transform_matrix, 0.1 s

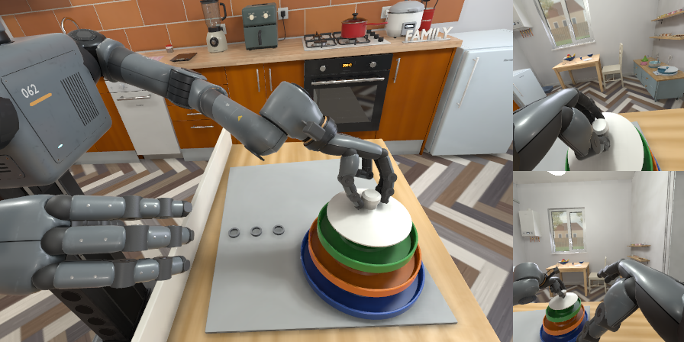R 427 -356 348, 54 54 -64, 84 -37 40, 96, tips 17 -13 122, 29 106 123, 6 107 125, -18 107 121. L 736 -177 196, 19 -41 -89, -96 -25 -9, 24, tips 16 -22 123, 25 -65 124, 6 -60 122, -14 -43 56. Camera 565 -531 531, -7 81 -59, 99 1 -10
right matrix: 0.024 0.840 0.543 0.427 0.755 -0.371 0.541 -0.356 0.656 0.397 -0.643 0.348; gripper: 0.096; thumb: 0.017 -0.013 0.122; index: 0.029 0.106 0.123; middle: 0.006 0.107 0.125; ring: -0.018 0.107 0.121
left matrix: 0.189 -0.963 0.191 0.736 -0.875 -0.254 -0.413 -0.177 0.446 -0.089 -0.890 0.196; gripper: 0.024; thumb: 0.016 -0.022 0.123; index: 0.025 -0.065 0.124; middle: 0.006 -0.060 0.122; ring: -0.014 -0.043 0.056

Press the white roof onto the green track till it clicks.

right matrix: 0.023 0.840 0.543 0.427 0.755 -0.371 0.541 -0.356 0.656 0.397 -0.642 0.348
left matrix: 0.191 -0.964 0.187 0.736 -0.874 -0.253 -0.416 -0.177 0.448 -0.084 -0.890 0.206; gripper: 0.029; thumb: 0.017 -0.019 0.123; index: 0.026 -0.070 0.124; middle: 0.006 -0.066 0.123; ring: -0.013 -0.042 0.058
